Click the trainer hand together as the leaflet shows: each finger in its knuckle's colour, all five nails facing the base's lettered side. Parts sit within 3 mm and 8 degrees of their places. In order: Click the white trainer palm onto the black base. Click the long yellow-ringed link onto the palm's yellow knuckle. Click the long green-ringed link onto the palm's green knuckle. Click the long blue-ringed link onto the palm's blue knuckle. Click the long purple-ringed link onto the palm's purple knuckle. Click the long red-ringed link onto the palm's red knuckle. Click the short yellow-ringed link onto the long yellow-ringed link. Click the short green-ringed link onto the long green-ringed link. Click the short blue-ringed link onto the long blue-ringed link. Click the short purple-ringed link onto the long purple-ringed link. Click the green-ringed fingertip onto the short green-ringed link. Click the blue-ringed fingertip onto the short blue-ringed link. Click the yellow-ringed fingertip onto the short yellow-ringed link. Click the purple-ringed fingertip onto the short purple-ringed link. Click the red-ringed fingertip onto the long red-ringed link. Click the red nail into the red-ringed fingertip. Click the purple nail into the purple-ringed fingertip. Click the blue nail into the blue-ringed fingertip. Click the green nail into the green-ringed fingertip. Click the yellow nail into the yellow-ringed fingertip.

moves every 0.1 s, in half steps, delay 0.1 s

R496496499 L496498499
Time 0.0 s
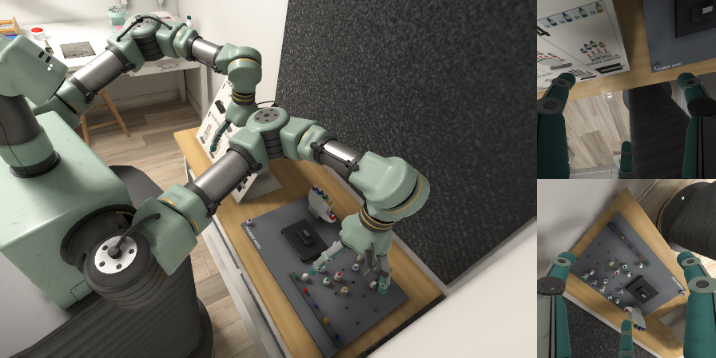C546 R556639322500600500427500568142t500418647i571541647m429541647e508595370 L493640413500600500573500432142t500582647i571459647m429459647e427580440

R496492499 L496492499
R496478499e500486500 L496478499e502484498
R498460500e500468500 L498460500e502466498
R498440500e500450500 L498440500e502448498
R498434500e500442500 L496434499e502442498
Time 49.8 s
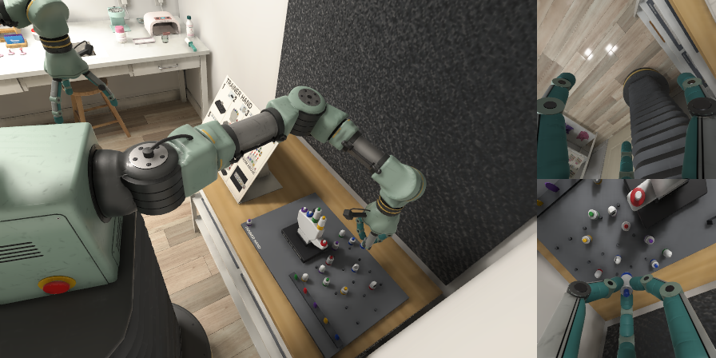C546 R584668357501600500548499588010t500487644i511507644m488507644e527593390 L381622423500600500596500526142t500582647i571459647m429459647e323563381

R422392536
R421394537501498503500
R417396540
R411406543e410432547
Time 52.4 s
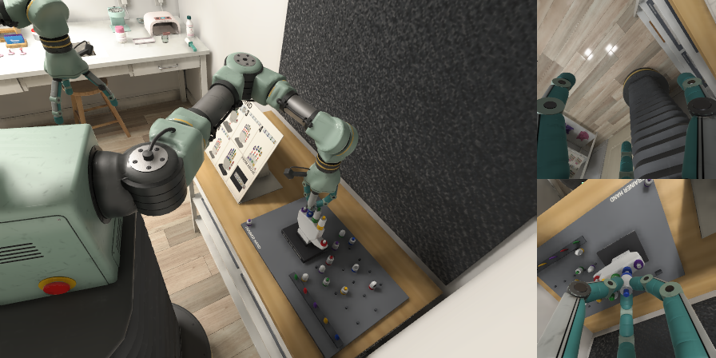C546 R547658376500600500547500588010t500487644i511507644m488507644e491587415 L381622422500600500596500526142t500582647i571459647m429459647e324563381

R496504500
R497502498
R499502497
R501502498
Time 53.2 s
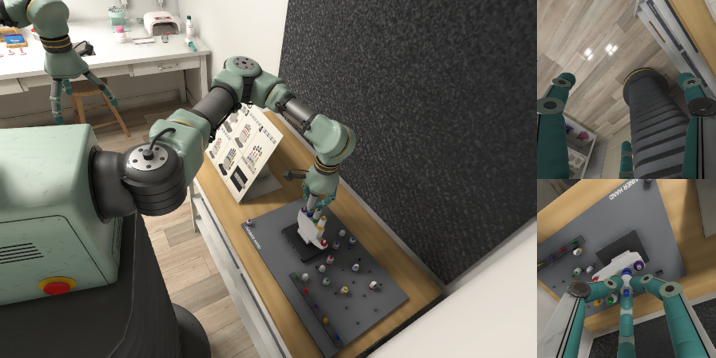C546 R547660376501600500547500588010t500487644i511507644m488507644e490590415 L381622422500600500596500526142t500582647i571459647m429459647e324563381

R499510497
R499512497
R499514497
R499518497500500500500
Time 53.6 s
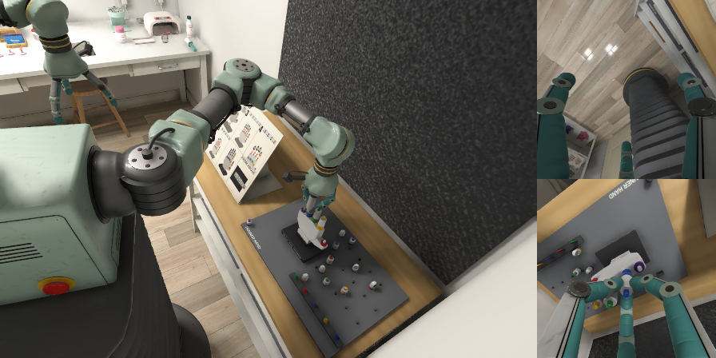C546 R547662376501600500547499588010t500487644i511507644m488507644e490591415 L381622422500600500596500526142t500582647i571459647m429459647e324563381

R499522497
R501498498m534480469
hold
hold
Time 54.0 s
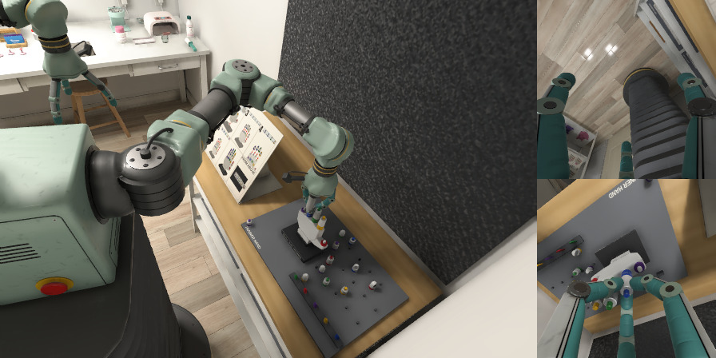C546 R547662376502600500547499588010t500487644i511507644m488507644e490592415 L381622422500600500596500526142t500582647i571459647m429459647e324563381

R499500497
hold
hold
R499498497t500523486i471483477m529483477
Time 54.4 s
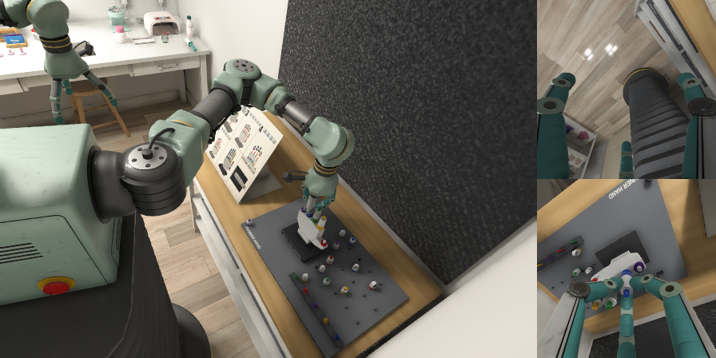C546 R547662376501600500547500588010t500487644i511507644m489507644e490592415 L381622422500600500596500526142t500582647i571459647m429459647e324563381

Rt500509495i488493493m512493493
R499496497t500499500i500500501m500500501
Rt500498500i501501500m499501500
R499496497t500497500i502501500m498501500
R498492496t500497499i503502499m497502499
R498468496t500489501i510506501m490506501
R500440496500498500500t500490502i512507502m489506502
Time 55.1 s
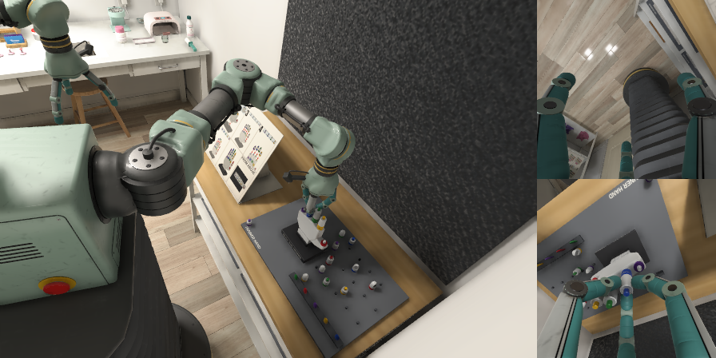C546 R547661376501600500547500588017t500483644i514508645m486509644e490591415 L381622422500600500596500526142t500582647i571459647m429459647e324563381

R517418492500488500500t500492502i509505502
R537418486500474500500t500496501
R565462477500464500500
R585518471500458500500
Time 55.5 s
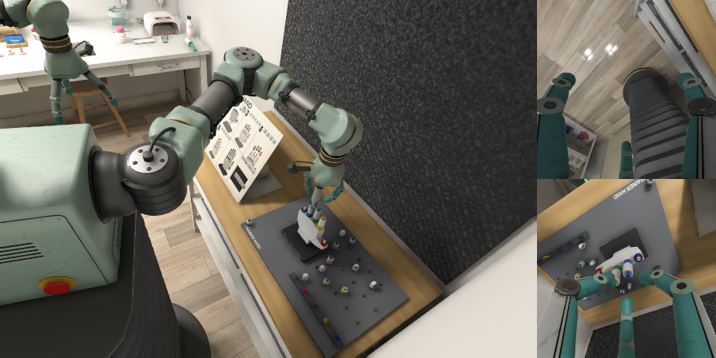C546 R550651376501600500542500591040t500473646i525514646m476514646e492582414 L381622422500600500596500526142t500582647i571459647m429459647e324563381

R590568470500458500500
R586592474500456500500
R572606477500456500500e573558461
R556612479500456500500
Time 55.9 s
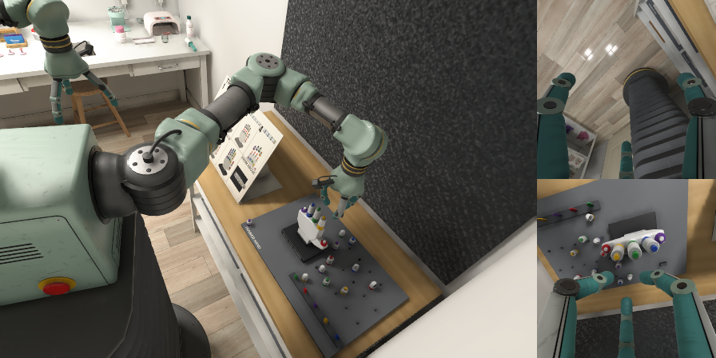C546 R564658372500600500519500598041t500472646i525514646m475514646e506585408 L381622422500600500596500526142t500582647i571459647m429459647e324563381

R541618484501458498500
R526618488501458498500
R516606494501464498500
R508586495500470500500
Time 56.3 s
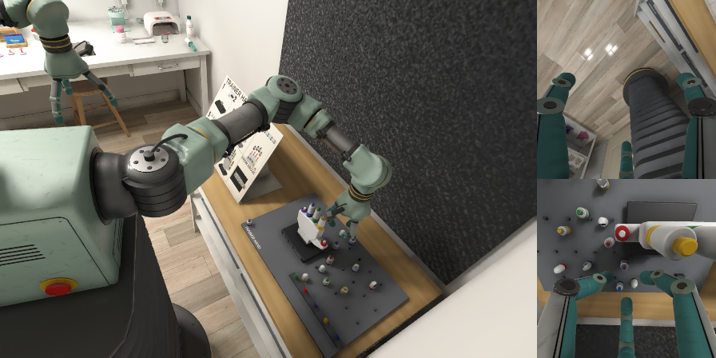C546 R573678369500600500493500600041t500472646i525514646m475514646e515595402 L381622422500600500596500526142t500582647i571459647m429459647e324563381

R502552497
R498524499
R497504498501498498500
hold
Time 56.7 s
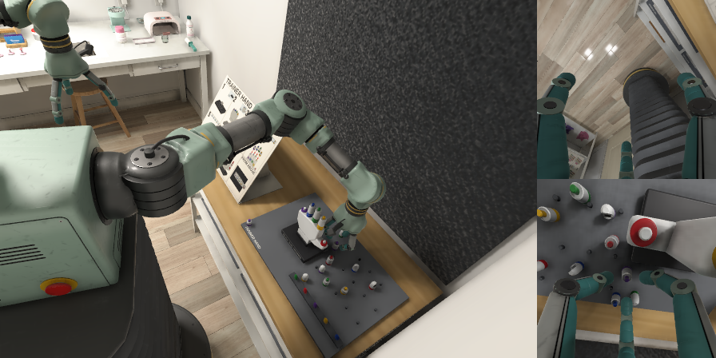C546 R574689369499600500480500598041t500472646i525514646m475514646e518601399 L381622422500600500596500526142t500582647i571459647m429459647e324563381

hold
hold
R499514497t500507500i493496500m507496500
R499530497t500511500i490494500m510494500
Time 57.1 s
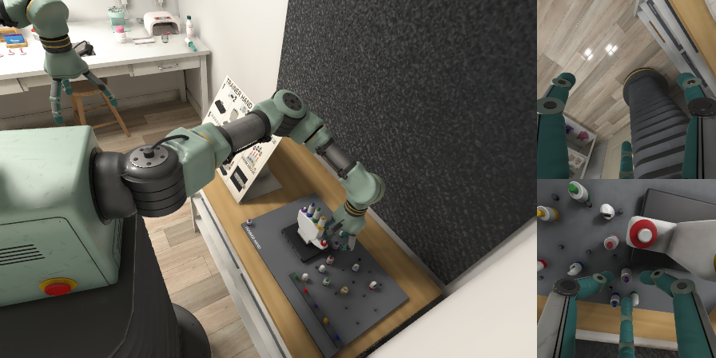C546 R574689369500600500480500598041t500472646i525514646m475514646e518601399 L381622422500600500596500526142t500582647i571459647m429459647e324563381

R498540496t500511500i490494500m510494500
R498538499t500503499i496498498m504497498
R497524498t500513494i482490490m517490490
Rt500503500i497498500m503498500
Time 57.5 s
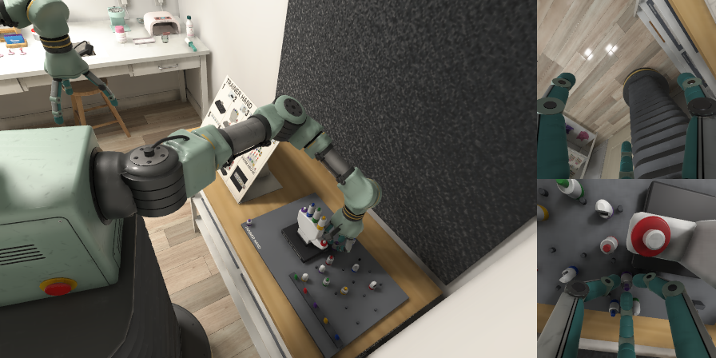C546 R574695369500600500480500598020t500482646i516509646m485509646e518605398 L381622422500600500596500526142t500582647i571459647m429459647e324563381

R499500497500500500500t500512495i485491492m515492492
Rt500522487i473484479m528484479
Rt500530479i465479466m536479466
hold
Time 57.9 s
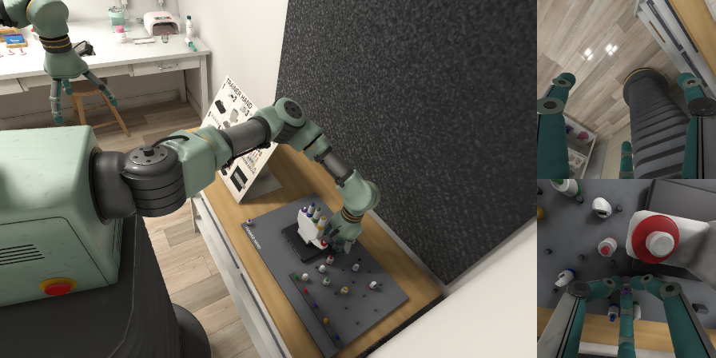C546 R573697369500600500480500598012t500486645i511507645m488507645e519606398 L381622422500600500596500526142t500582647i571459647m429459647e324563381

Ri466480468
Rt500528480
hold
hold
R498472499
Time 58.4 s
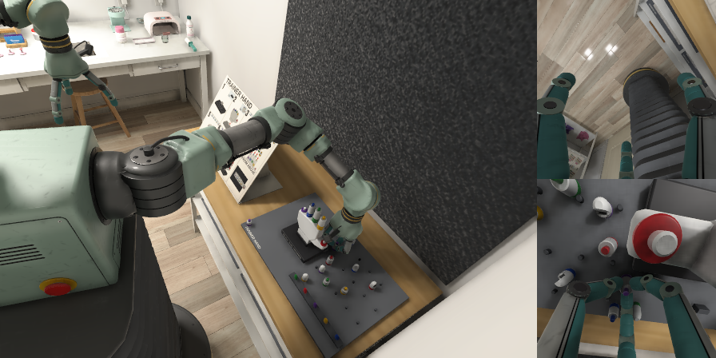C546 R574697369500600500480500598010t500486644i511507644m489507644e519606398 L381622422500600500596500526142t500582647i571459647m429459647e324563381

R497442498
R496406500500508500500
R490386501500516500500
R482376505500524500500
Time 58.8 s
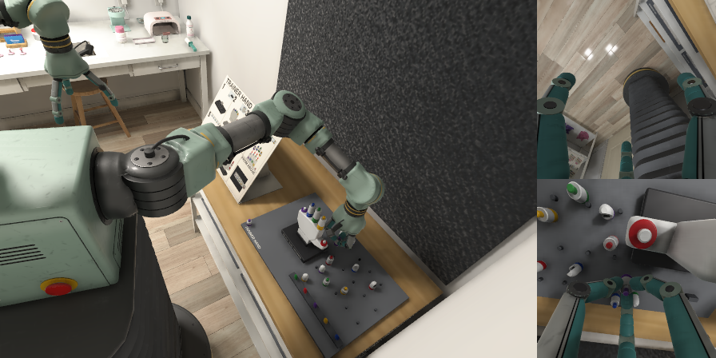C546 R573688369500600500482500598010t500486644i511507644m489507644e518602399 L381622422500600500596500526142t500582647i571459647m429459647e324563381

R472374510500530500500
R460376515500532500500
R450380518502532501500
R441386521502532501500e435430534
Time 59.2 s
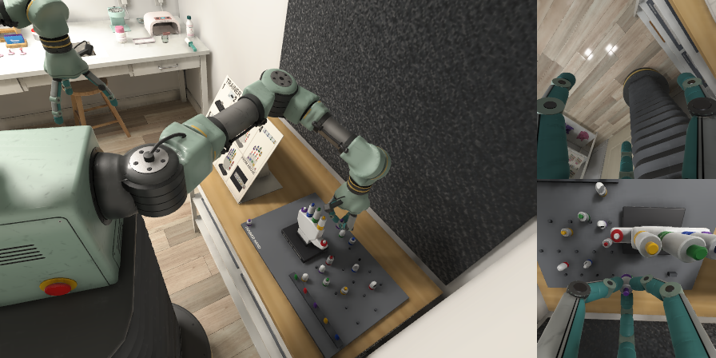C546 R569667371501600500499500600010t500486644i511507644m489507644e512591404 L381622422500600500596500526142t500582647i571459647m429459647e324563381

R433390526502532501500
R427396529499532502500
R421408530499532502500
R415444533499532502500
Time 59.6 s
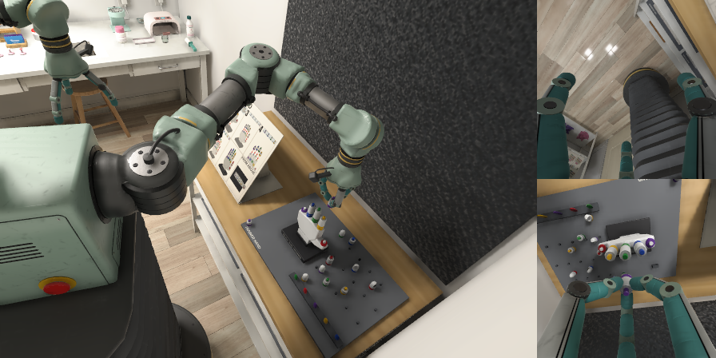C546 R558649376500600500517500599010t500486644i511507644m489507644e500579410 L381622422500600500596500526142t500582647i571459647m429459647e324563381

R415488533500532500500
R436546525500528500500
R461586516502524501500
R483596504501516503500
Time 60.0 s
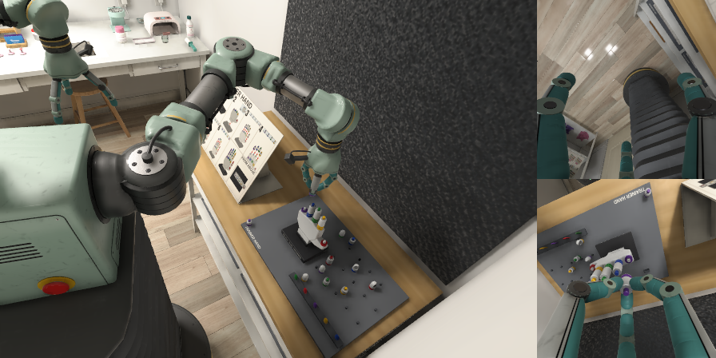C546 R545648381501600500535500594010t500486644i511507644m489507644e486579416 L381622422500600500596500526142t500582647i571459647m429459647e324563381

R494582498
R499550494
hold
hold
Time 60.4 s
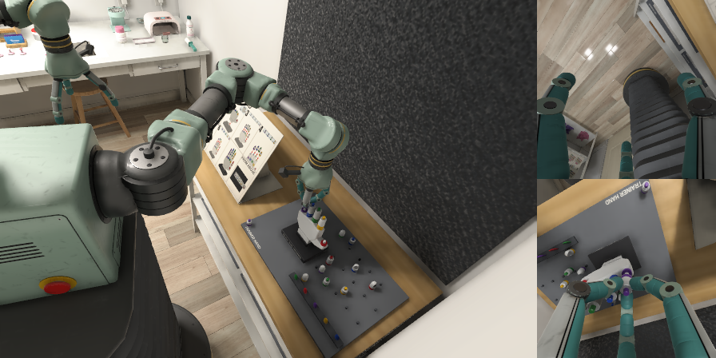C546 R544662382499600500539500592010t500486644i511507644m489507644e485592417 L382622422500600500596500526142t500582647i571459647m429459647e324563381

hold
Rt500527481m534478466
hold
hold
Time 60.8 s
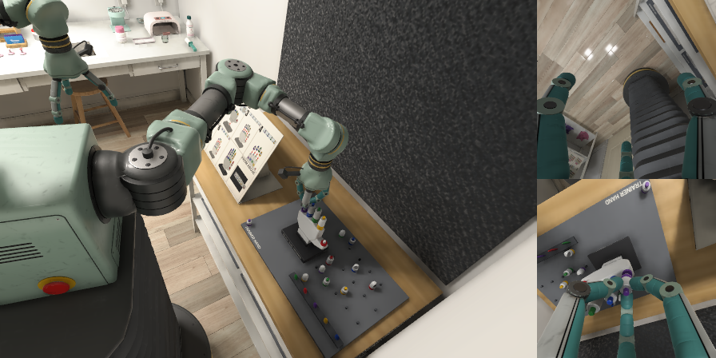C546 R544662382500600500539500592010t500486644i511507644m489507644e485593417 L381622422500600500596500526142t500582647i571459647m429459647e324563381

hold
R498500499
R497502501
R499506502
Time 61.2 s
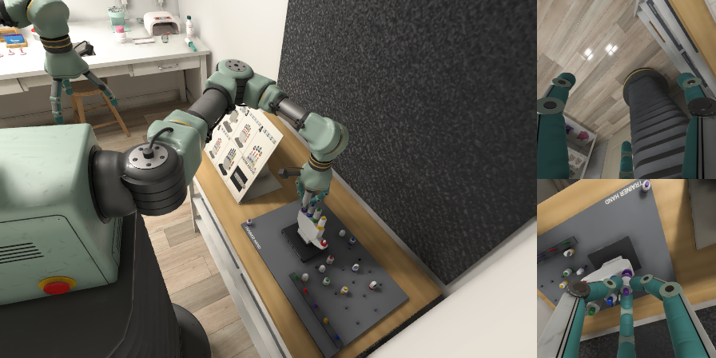C546 R544662382500600500539500592010t500486644i511507644m489507644e485593417 L381622422500600500596500526142t500582647i571459647m429459647e324563381

R500506500
R501508498
R500508496
R499510497
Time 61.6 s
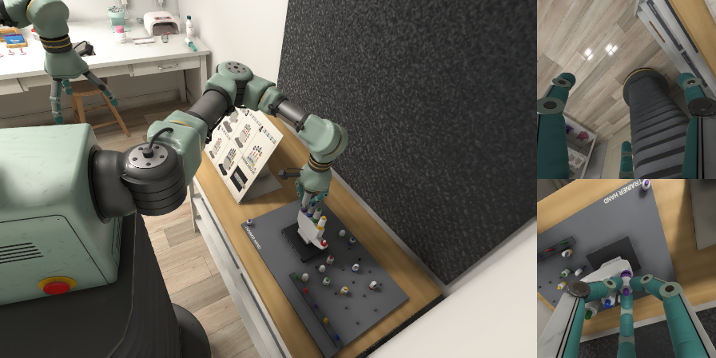C546 R544664382499600500539500592010t500486644i511507644m489507644e485594417 L381622422500600500596500526142t500582647i571459647m429459647e324563381

R499512497
R499512497i466481469
R499512497e493508503
R499518497
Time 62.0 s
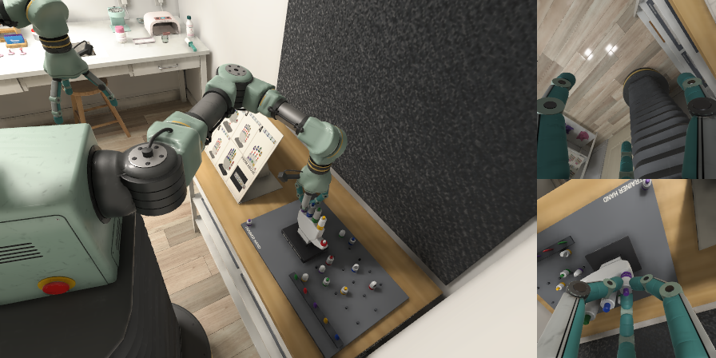C546 R544665382500600500539500592010t500486644i511507644m489507644e485596417 L381622422500600500596500526142t500582647i571459647m429459647e324563381

R499522497500500500500
R501498498t500528481i466480469m534480469
hold
hold
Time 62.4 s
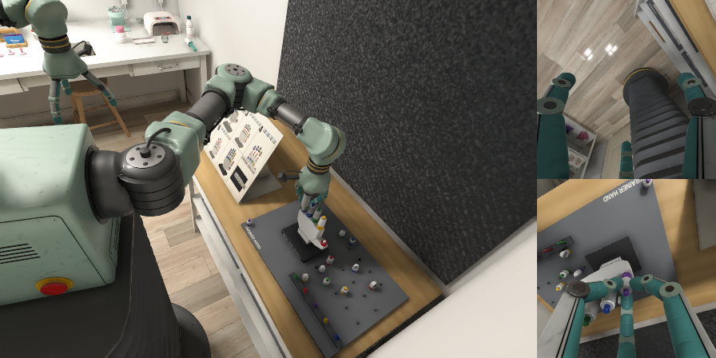C546 R544666382500600500539500592010t500486644i511507644m489507644e485596417 L381622422500600500596500526142t500582647i571459647m429459647e324563381

hold
R499500497
hold
Rt500527482i467481471m532481471
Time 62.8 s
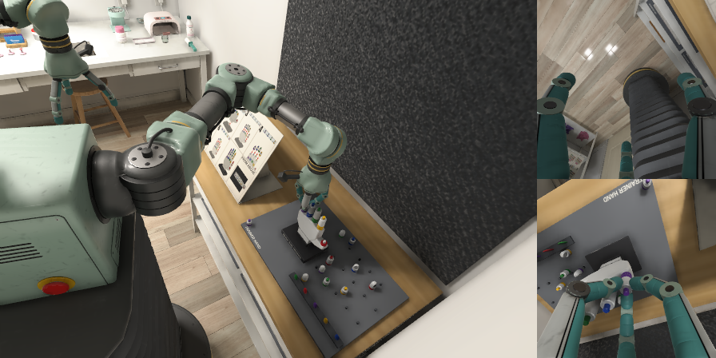C546 R544665382500600500539500592010t500486644i511506644m489507644e485595417 L381622422500600500596500526142t500582647i571459647m429459647e324563381

Rt500514493i482490489m518489489
R499498497t500499500i499500500m501500500
Rt500498500i501501500m499501500
R499498497t500498500i502501500m498501500
R499496497t500497500i502502500m497502500
Rt500490501i509505501m490505501
R497474498t500488501i512507501m490506501
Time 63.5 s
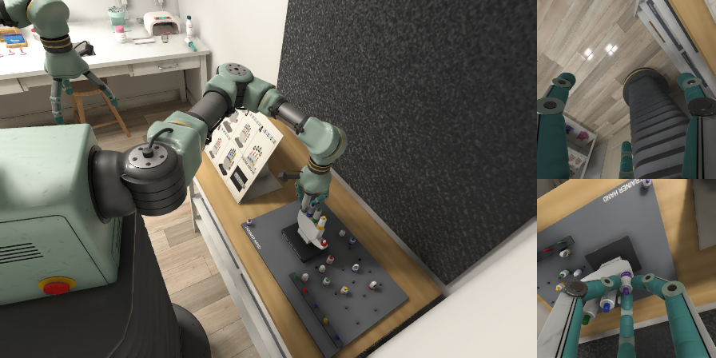C546 R544665382500600500539500592017t500482645i514508645m487508645e485595417 L381622422500600500596500526142t500582647i571459647m429459647e324563381

R497446498t500491501i510505501m491505501
R502416494i505503501m495503501
R505398489t500499501
R515406476501488498500
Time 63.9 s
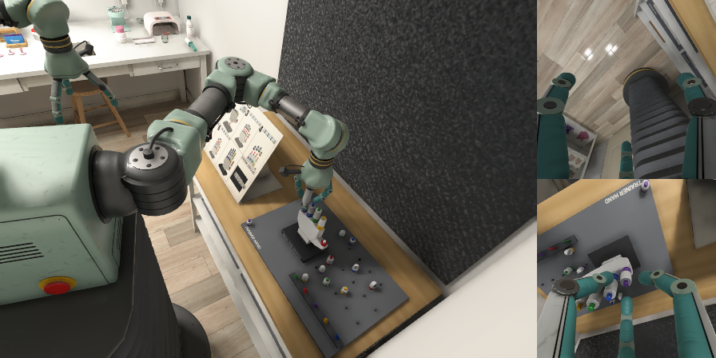C546 R544659382500600500539500592040t500471646i524514646m477514646e485590417 L381622422500600500596500526142t500582647i571459647m429459647e324563381

R524428466501468498500m499500501
R535462453502446497500
R540488449503430495500
R542506446506422494500
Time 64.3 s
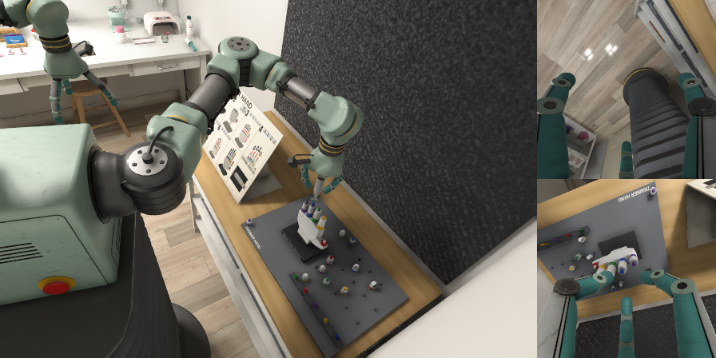C546 R548646378501600501525499597042t500471647i525514646m475514647e489577414 L381622422500600500596500526142t500582647i571459647m429459647e324563381

R541514448506420494500
R539520447506420494500
R538524448506418494500e570466450
R537528450508418495500
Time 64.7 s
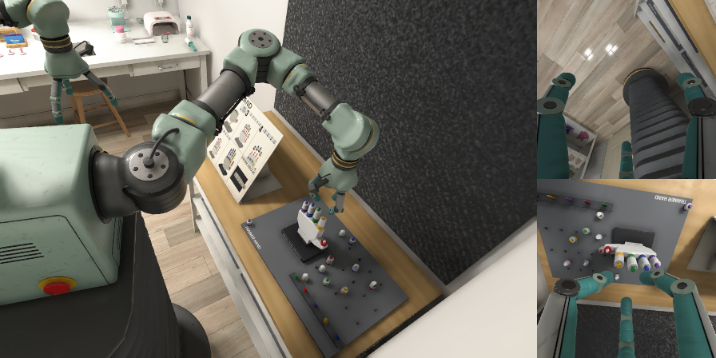C546 R555648369503600505480496598042t500471647i525514646m475514647e501570407 L381622422500600500596500526142t500582647i571459647m429459647e324563381

R538532453509418497500
R535538453508424498500
R532544458506430499500
R528562463504450498500
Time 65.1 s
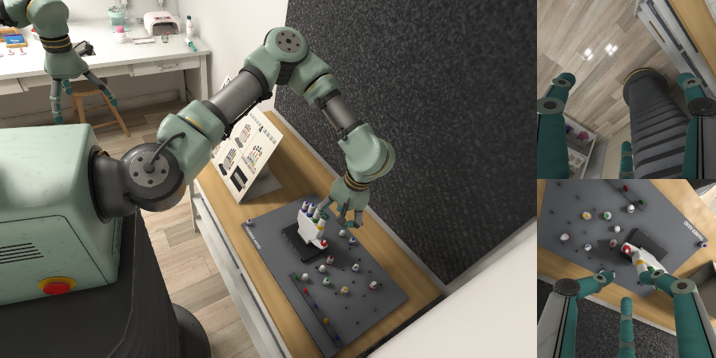C546 R562654361501599511438492578042t500471647i525514646m475514647e514566397 L381622422500600500596500526142t500582647i571459647m429459647e324563381

R525584469503472499500
R518610476
R511624483
R504620491
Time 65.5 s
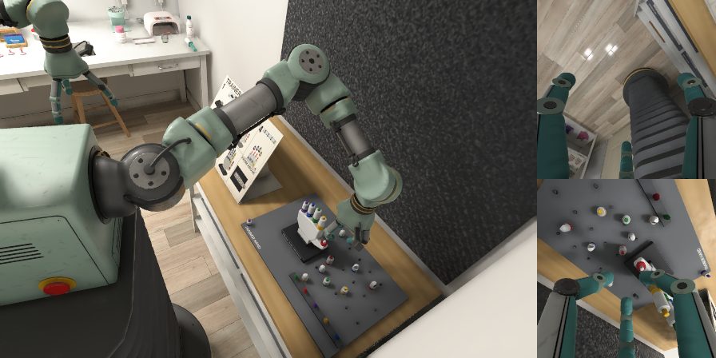C546 R566667356498599512422491562042t500471647i525514646m475514647e525571389 L381622422500600500596500526142t500582647i571459647m429459647e324563381

R499604494499500497500
R498570496
R498536496
R499510497
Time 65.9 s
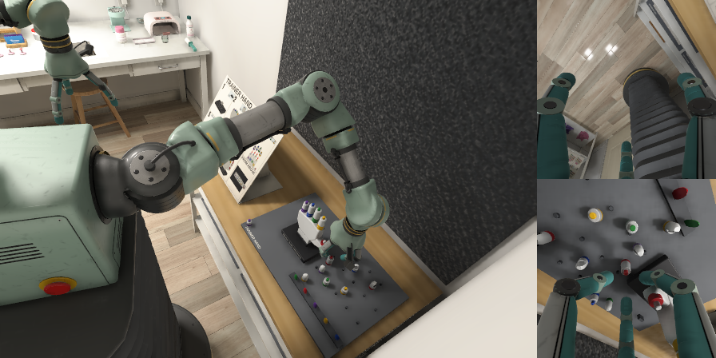C546 R567686355498599512422491562042t500471647i525514646m475514647e531581385 L381622422500600500596500526142t500582647i571459647m429459647e323563381

hold
hold
R498500499t500501500m501499500
R498516499t500509500i493496500m509495500
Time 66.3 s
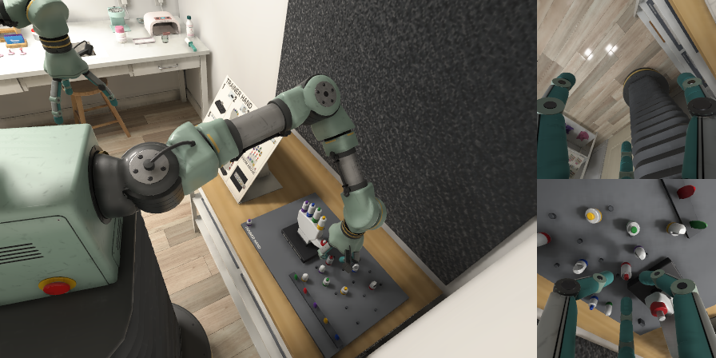C546 R567688355499599512422492562041t500471647i525514646m475514647e531582385 L381622422500600500596500526142t500582647i571459647m429459647e323563381

R497532498t500512500i490494500m511494500
R497544498t500512500i490494500m511494500
R499542497t500506500i494497500m506497499
R499528497t500504500i496498500m504498499
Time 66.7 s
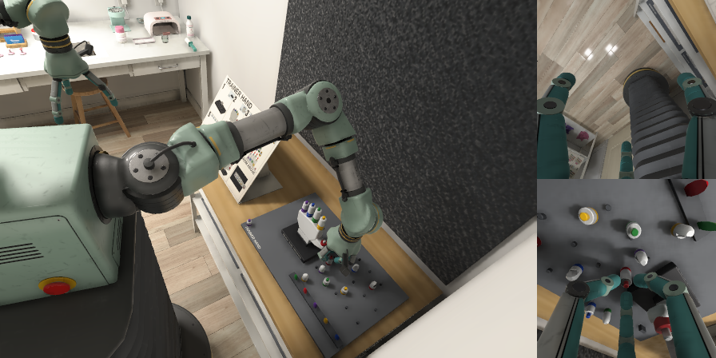C546 R567694355498599512422491562017t500484647i515509647m486508647e533585382 L381622422500600500596500526142t500582647i571459647m429459647e324563381

Rt500503499i496498499m505497498
Rt500511495i487493493m514492493
Rt500516491i480488487m521488487
hold
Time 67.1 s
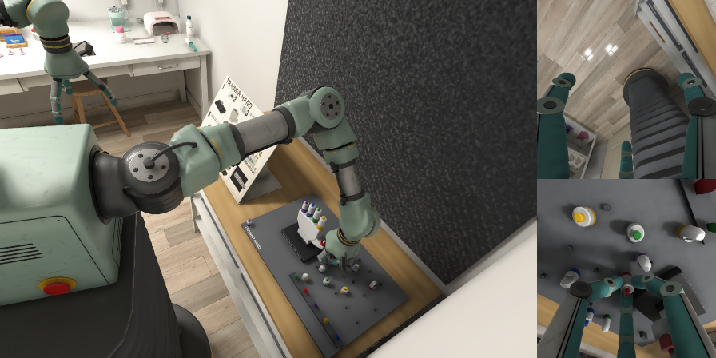C546 R567696355499599512422492562013t500486646i514508646m488507646e534586382 L381622422500600500596500526142t500582647i571459647m429459647e324563381

R499498497t500514493i482490489m518490489
Rt500513493
Rm518490488
Rm518489488
hold
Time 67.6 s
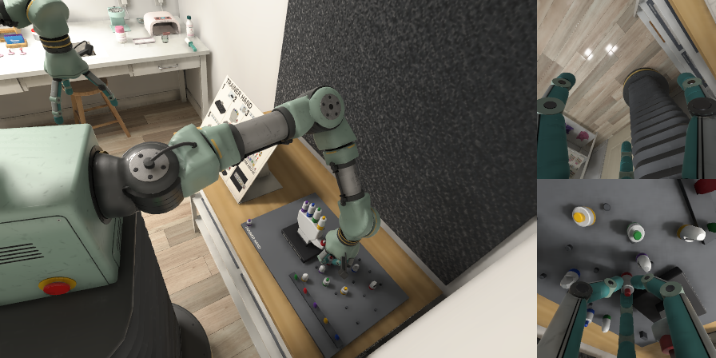C546 R567696355499599512422492562012t500486646i513508646m489507646e534586382 L381622422500600500596500526142t500582647i571459647m429459647e324563381

Rt500515492i481489487m519489487
hold
hold
Ri480489488m520489487
Rt500516491i480489487m521488486
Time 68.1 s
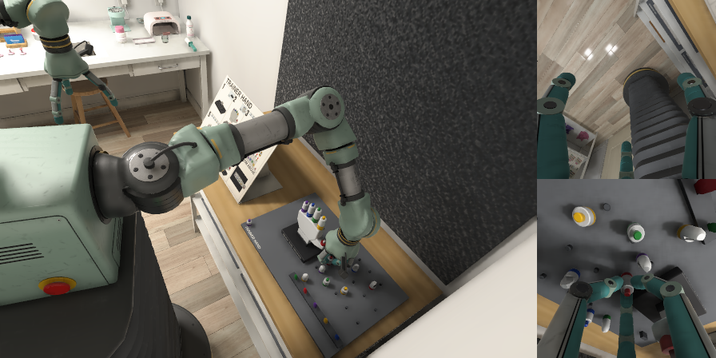C546 R567696355499599512422492562012t500486646i513507646m489507646e534586382 L381622422500600500596500526142t500582647i571459647m429459647e324563381

R497498498
hold
hold
hold
R497468498t500524485i470484476m530483475
